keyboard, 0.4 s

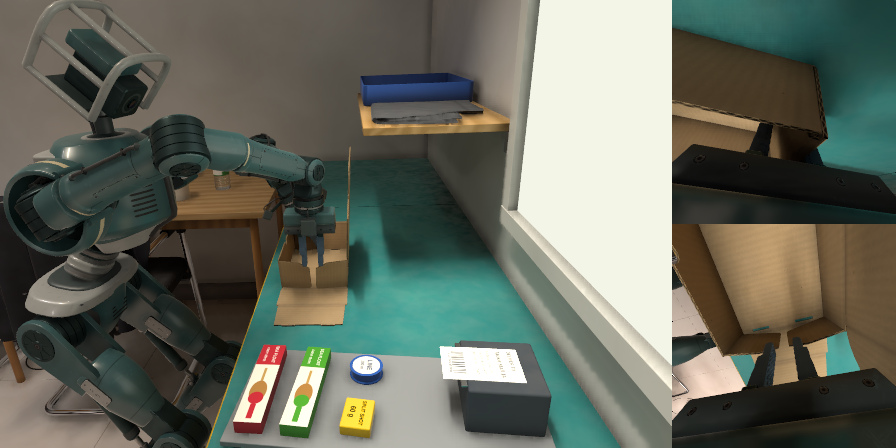R -71 461 964, 1 100 -1, 100 -1 -4, 25. L -68 510 1198, 46 89 -3, 4 1 100, 28. Base. Camera 539, -1 36 93, 100 4 0

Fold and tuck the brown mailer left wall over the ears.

R> w1 L> r4 w5 x7
